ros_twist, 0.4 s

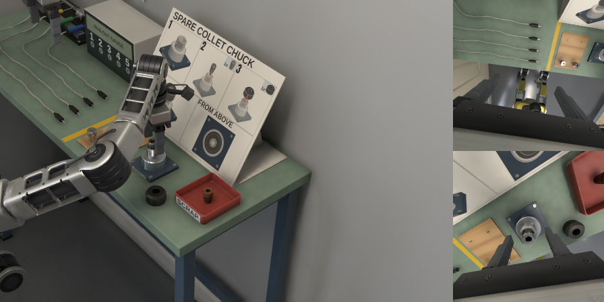R 490 -199 82, 0 0 -100, -18 -98 0, 63. L 382 129 266, 0 0 -100, 0 -100 0, 110. Base. Camera -258 -1436 1221, 48 61 -63, 81 -59 5

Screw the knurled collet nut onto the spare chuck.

right_twist: {linear: {x: -0.034, y: -0.062, z: 0.068}, angular: {x: 0.00, y: 0.00, z: 0.00}}
right_gripper: {position: 0.063}
left_twist: {linear: {x: 0.000, y: 0.000, z: 0.000}, angular: {x: 0.00, y: 0.00, z: 0.00}}
left_gripper: {position: 0.110}
cmd_vel: {linear: {x: 0.000, y: 0.000}, angular: {z: 0.000}}
